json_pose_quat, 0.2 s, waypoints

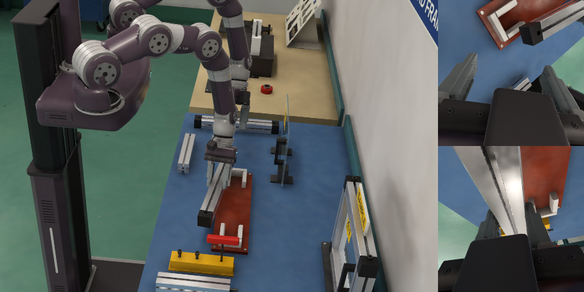R 385 -56 112, -4 -43 -90, 99 -16 3, 40. L 421 202 177, -3 -53 -85, -62 -66 43, 94. Base. Camera 424 -1462 1191, -2 83 -55, 100 7 6
{"right": {"position": [0.385, -0.056, 0.112], "rotation": [0.155, 0.744, 0.630, -0.159], "gripper": 0.040}, "left": {"position": [0.421, 0.202, 0.177], "rotation": [0.262, 0.907, -0.320, 0.078], "gripper": 0.094}, "base": [0.000, 0.000, 0.000]}

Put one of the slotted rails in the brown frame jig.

{"right": {"position": [0.431, -0.049, 0.107], "rotation": [0.154, 0.717, 0.662, -0.155], "gripper": 0.029}, "left": {"position": [0.421, 0.203, 0.177]}}
